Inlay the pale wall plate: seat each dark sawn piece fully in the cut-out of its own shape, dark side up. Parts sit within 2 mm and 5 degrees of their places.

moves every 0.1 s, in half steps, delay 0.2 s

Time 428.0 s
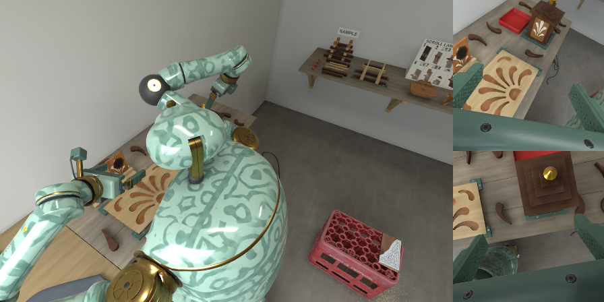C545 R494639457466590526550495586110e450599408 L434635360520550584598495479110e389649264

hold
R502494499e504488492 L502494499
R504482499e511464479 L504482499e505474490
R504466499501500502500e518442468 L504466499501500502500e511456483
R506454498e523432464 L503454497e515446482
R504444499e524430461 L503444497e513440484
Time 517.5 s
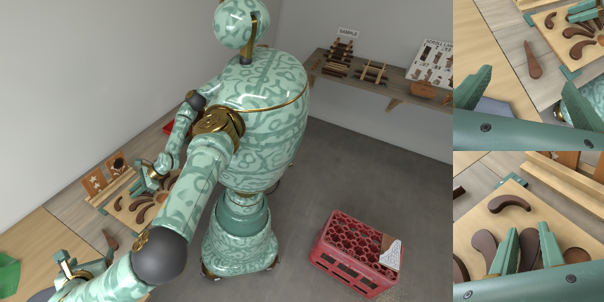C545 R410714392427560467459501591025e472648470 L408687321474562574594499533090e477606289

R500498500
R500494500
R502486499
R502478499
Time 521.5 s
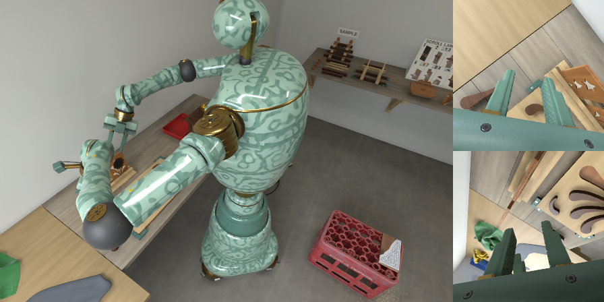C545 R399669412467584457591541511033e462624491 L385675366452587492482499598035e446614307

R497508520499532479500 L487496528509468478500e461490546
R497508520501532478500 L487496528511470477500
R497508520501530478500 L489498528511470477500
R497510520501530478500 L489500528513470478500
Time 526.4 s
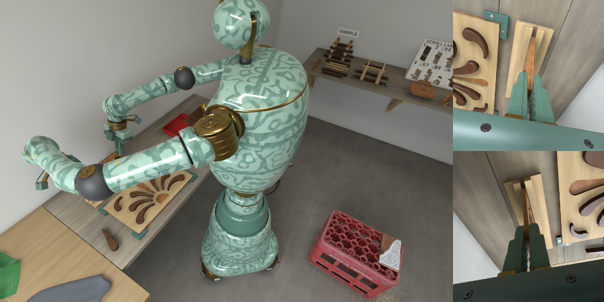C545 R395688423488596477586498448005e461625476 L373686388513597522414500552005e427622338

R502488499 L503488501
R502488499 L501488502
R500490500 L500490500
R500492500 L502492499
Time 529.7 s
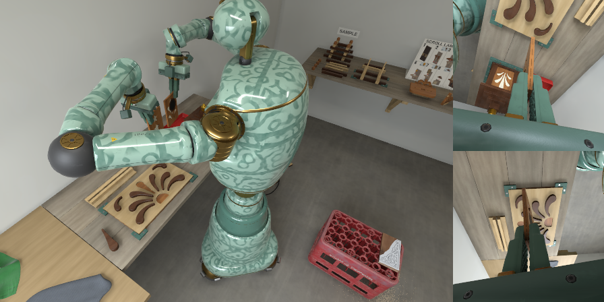C545 R454637458491596475594500467005e486595537 L439636417507597524406499533005e429590331

R529496498 L529496498
R524498496 L522498496
R513498495 L514498497
R506498498
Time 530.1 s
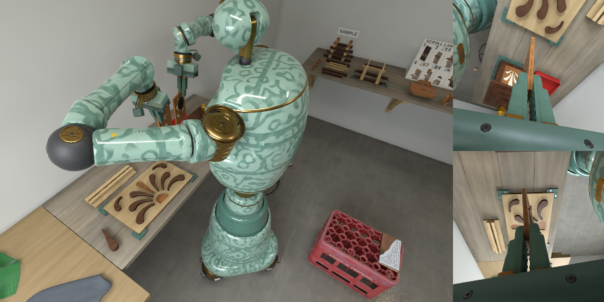C545 R462635459492597475595500468005e489593539 L447635417508597524405499532005e429587332

hold
hold
B496500496
B486499483
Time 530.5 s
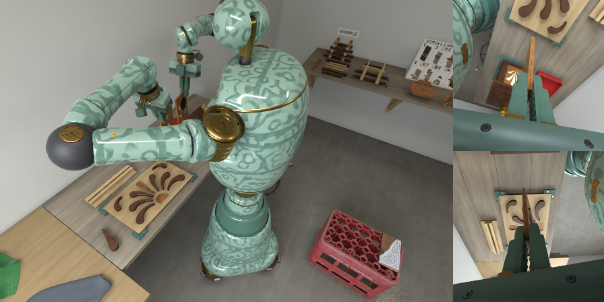C545 R463635458492597475595499468005e489592539 L449635417508597524405500532005e429587332

L504500499 B472498464
B459498448
B450498439
R506498498 B448498436
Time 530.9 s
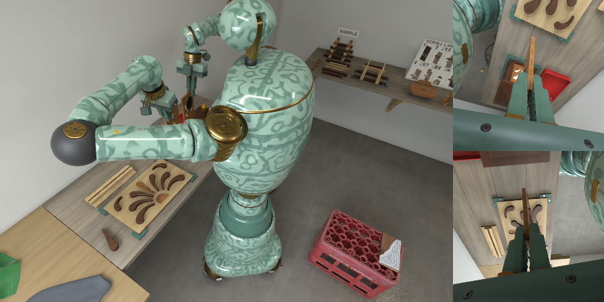C545 R473636461491597476592499462005e501592540 L456635420510597524408500539005e431587336

B452498440
B461498451
L496500499 B473499467
B488499485
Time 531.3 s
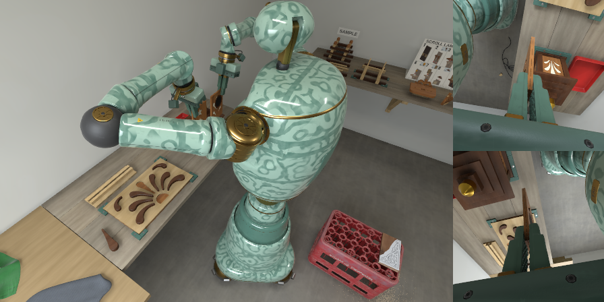C545 R503635463486597478584500446005e543592536 L479635427513597521416499555005e438587349

B499496496
B503490500
B504484498
B504476496
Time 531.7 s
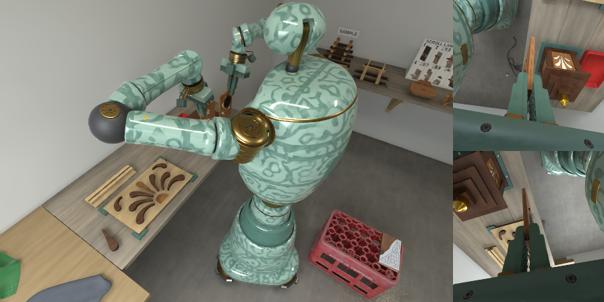C545 R509635464486597479582499442005e558592534 L483635428515597521419500558005e441587353

B505470495
B506463494
B507458493
B508452492
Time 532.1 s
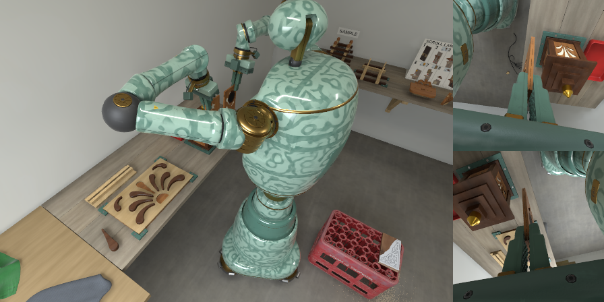C545 R515635474485597479581500441005e563592543 L489635439515597521419500559005e444587363

B508448492
B509444491
B510440490
B510437490
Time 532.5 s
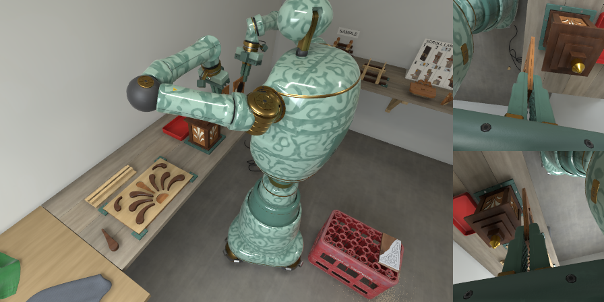C545 R526635494485597479580499439005e575592560 L499635460515597520421500561005e452587383

B510436490
B511434489
B511434489
B511434489
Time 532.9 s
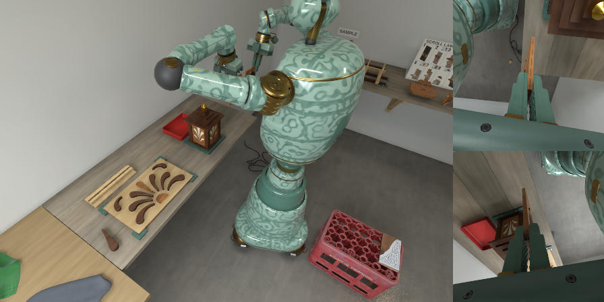C545 R540635520484597479578499437005e591592584 L513635486516597520423500563005e463587410

B511435489
B510436490
B509440491
B509443491
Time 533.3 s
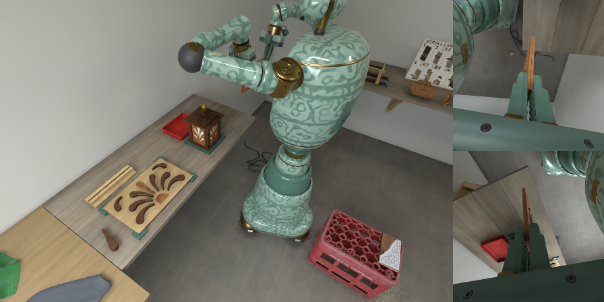C545 R557635546483597480576499434005e609592608 L528635513517597519425500566005e476587439

B509447491
B508451492
B507457493
B507463494
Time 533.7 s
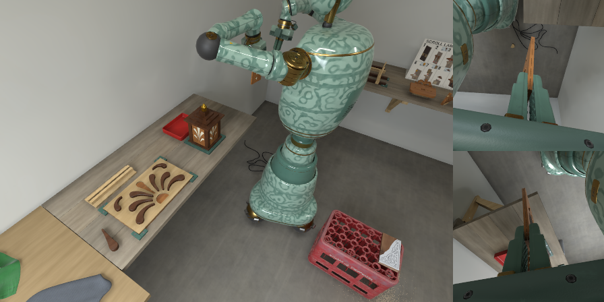C545 R571635567483597480574499433005e626592629 L541635535517597519426500568005e488587463

B506469495
B504475496
B503482497
B502489498
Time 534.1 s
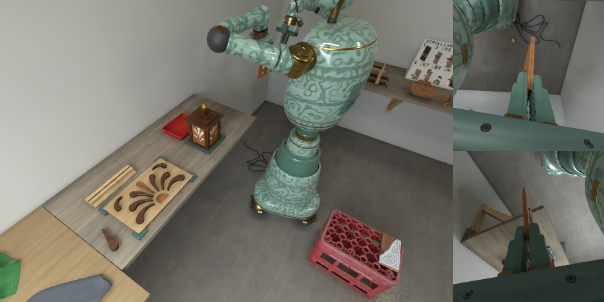C545 R580635581483597481573499431005e637592642 L550635549517597519428500569005e496587479

hold
hold
hold
hold
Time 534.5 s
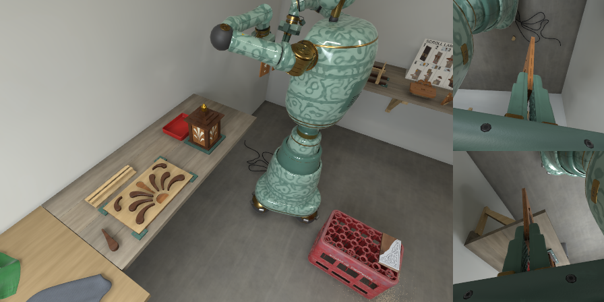C545 R583635585482597481572499431005e641592647 L553635553517597518428500569005e499587485

hold
hold
B499496499
B498490496
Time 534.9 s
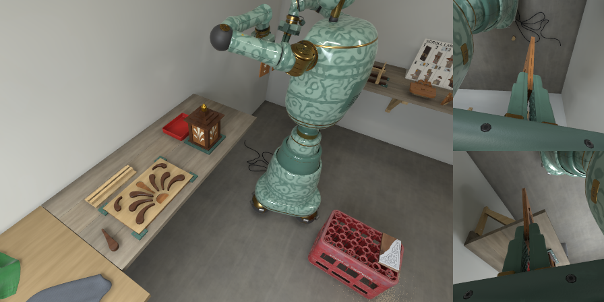C545 R583635584482597481572499431005e641592647 L553635553517597519428500569005e499587484

B497482494
B496475491
B494468489
B493463487
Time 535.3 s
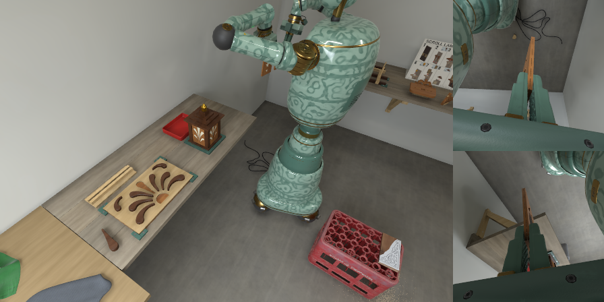C545 R588635588482597481572499430005e645592649 L557635556518597519429500570005e502587488

B492458486
B492454484
B491450483
B490448482
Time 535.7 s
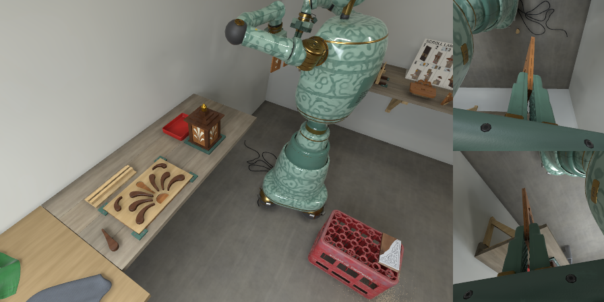C545 R604635599482597482569499427005e663592657 L572635569518597518432500573005e513587501

B490446481
B490446481
B490446481
B490448481
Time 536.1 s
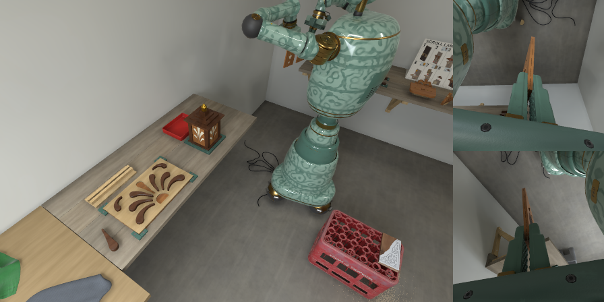C545 R627635613481597483565499424005e688592668 L594635585519597517436500577005e531587520

B491449482
B491453484
B492457485
B493462487
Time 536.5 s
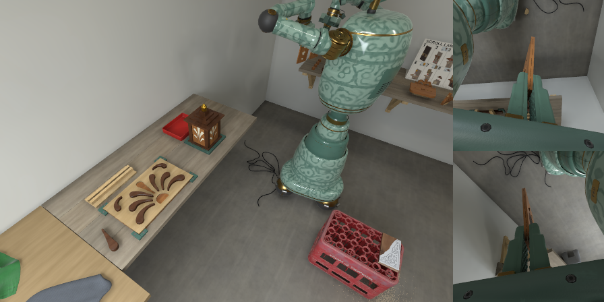C545 R651635626480597484560499420005e715592677 L616635599520597515440500580005e550587539

B494468489
B495474491
B497481493
B498488496
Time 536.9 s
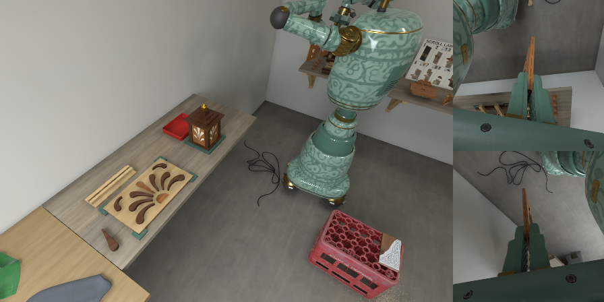C545 R667635634479597484557499418005e735592683 L631635609521597515443500582005e564587551

hold
hold
hold
R498508505 L496508506
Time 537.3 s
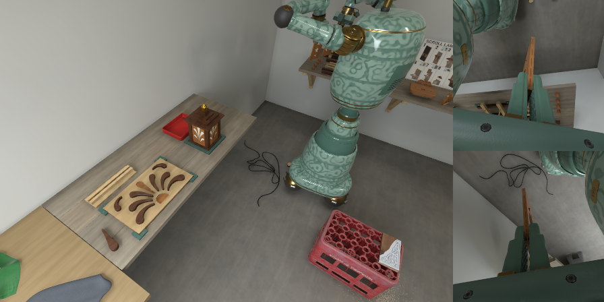C545 R672635636479597485557499418005e742592685 L636635611521597514444500583005e569587556

R497516516 L497516514
R492524520 L494524519
R490528521 L490528521
R490534521 L490534521
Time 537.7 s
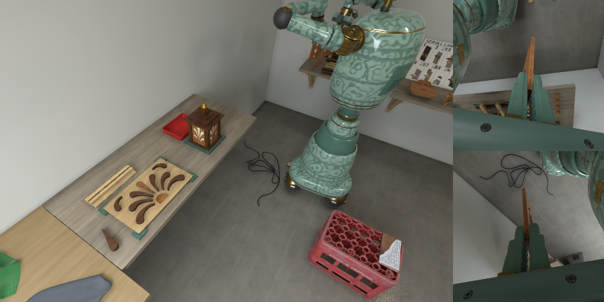C545 R671638638479597485557499418005e742594685 L635637613521597514444500583005e569588556

R491538522 L491538522
R491546522 L491546522
R491552522 L491554522
R489560521 L491560522
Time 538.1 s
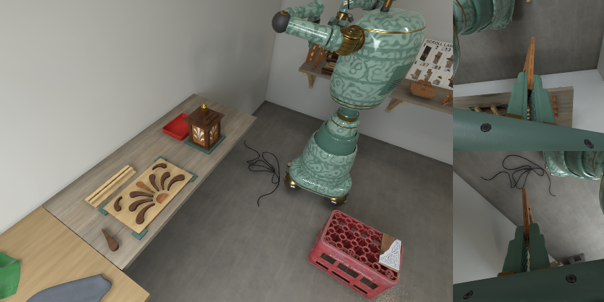C545 R669645642479597485557499418005e742600686 L633645618521597514444500583005e569593559

R490564521 L491564522
R492572518 L492572520
R492578518 L495578517
R493584515 L497584516
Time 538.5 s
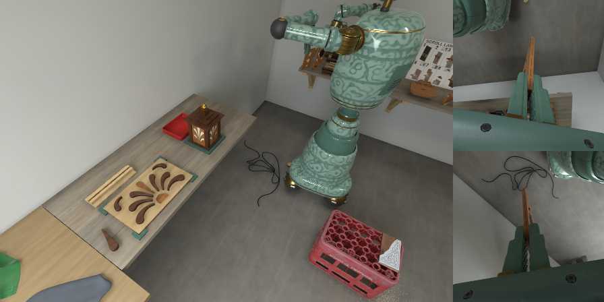C545 R667659647479597485557499418005e743609686 L631658623521597514444500583005e569601562

R494588513 L498588513
R495592508 L500592511
R496596506 L501598508
R498602505 L502602506
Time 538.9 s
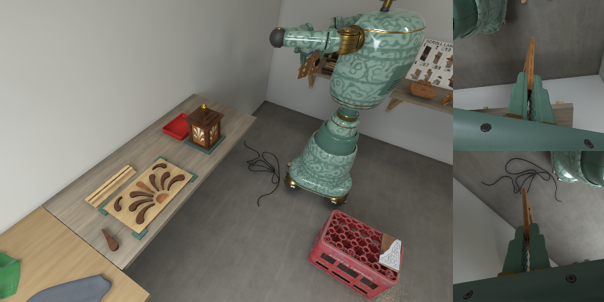C545 R665677650479597484557499418005e743621685 L630676626522597514444500583005e570613565

R499604503 L504604501
R498606501 L508608497
R499606498 L508606497
R501606496 L509606495
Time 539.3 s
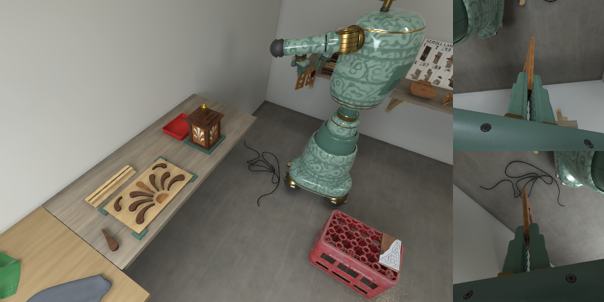C545 R665699651479597484557499418005e744634681 L631698628522597515444500583005e572626566

R502604493 L512604491
R504602492 L513602489
R505600490 L512600487
R505596490 L513596484
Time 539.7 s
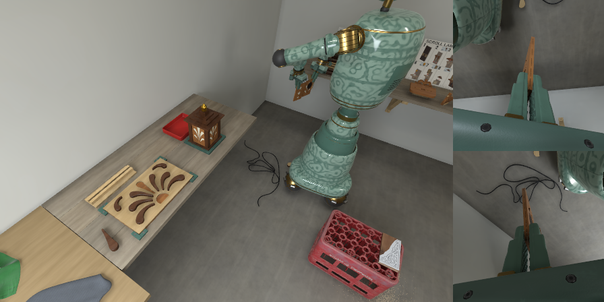C545 R665722650479597484557499418005e743646675 L633721627522596515444500583005e578640566

R504592488 L513594484
R504586488500500500500 L515588484
R506580487 L515580482
R507572489 L513572483
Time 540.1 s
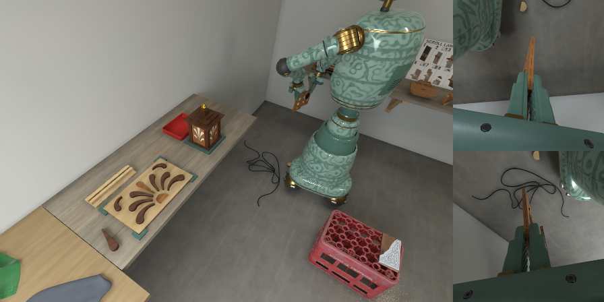C545 R666742648479597484557499418005e741656668 L636741624522596515444500583005e585651565

R507568489 L513568483
R505560490 L513560483
R504554488 L513554484
R505546490 L512546485
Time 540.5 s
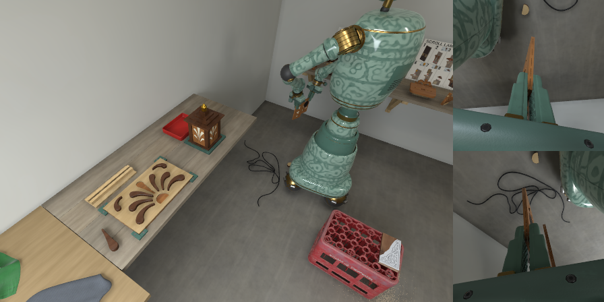C545 R667758645479597484557498418005e738663661 L639757620522596515444500583005e592660564

R505538492 L510538486e521514505
R504520494 L505520492e510506505
hold
L500500500
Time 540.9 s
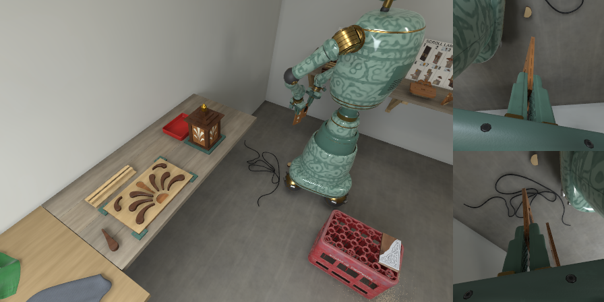C545 R668767643479597484556499417005e735668655 L642766618522596515444500583005e598665564

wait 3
R500500500
hold
L503498501
hold
hold
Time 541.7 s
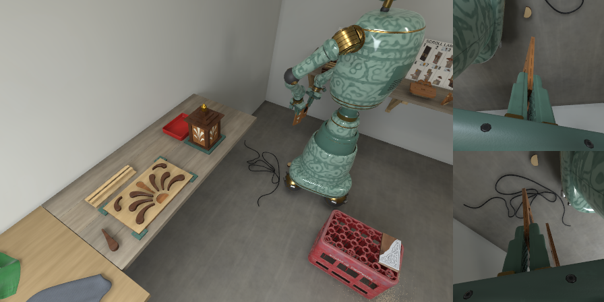C545 R668768643479597484556499417005e735668655 L642767618522596515444500583005e599665565

L500500500
hold
R500500500 L500502500
R500506500e503510497 L500506500e501510496
R499514498e505520496 L501514497e500520494
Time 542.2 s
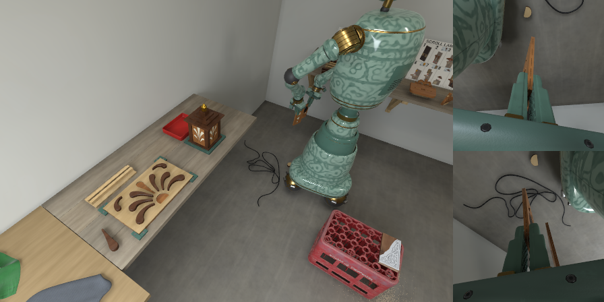C545 R668768643479597484556499417005e735668655 L642767618522596515444500583005e599665565

R501522497e506530498 L501522497e497530492
R502528499e507536502 L502528499e497536492
R502536499e505542502 L499534498e495544493
R500542500e503546503 L499542498e496548495
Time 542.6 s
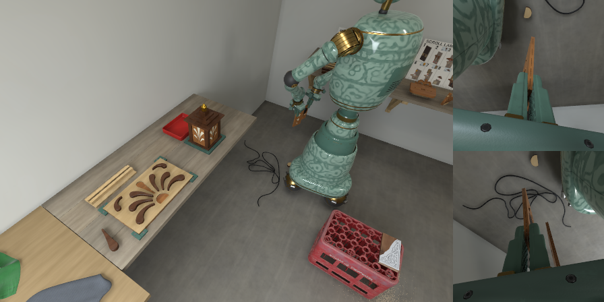C545 R668771643479597484556499417005e735672654 L642770618522596515444500583005e599669564

R500548500e502550499 L499548498e499552498
R500552500e499552498 L500552500e502552499
R500548500e500550500 L500548500500500500500e499552498
R501542497e504548505 L502542499e497550497
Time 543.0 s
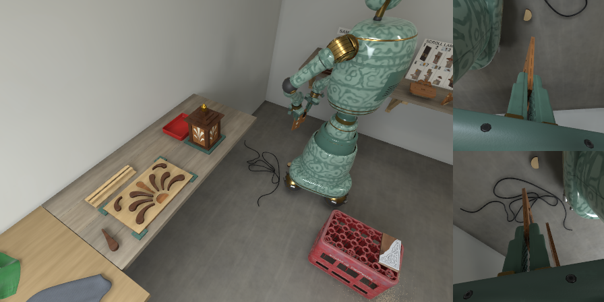C545 R669781643479597484556499417005e736681654 L642780618522596515444500583005e599679563

R501540497e505546507 L501540497e493548498
R502540499498500501500e505546507 L501540497e493548498
R500542500e502546506 L500540500e496548499
R500540500e502546506 L500540500e494546500
